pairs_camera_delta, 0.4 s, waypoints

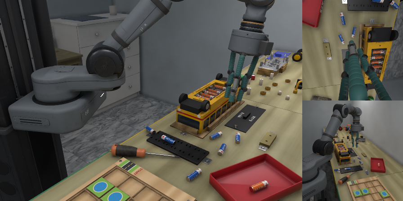R 257 -15 773, -14 93 34, -99 -11 -11, 28. Base. Camera 461, 0 -91 -42

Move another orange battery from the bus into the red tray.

position x=-10 y=-51 z=+109 rotation rx=+0.6 ry=-28.2 rz=-7.3 | base forward=+0 left=+1 turn_left=+0.0
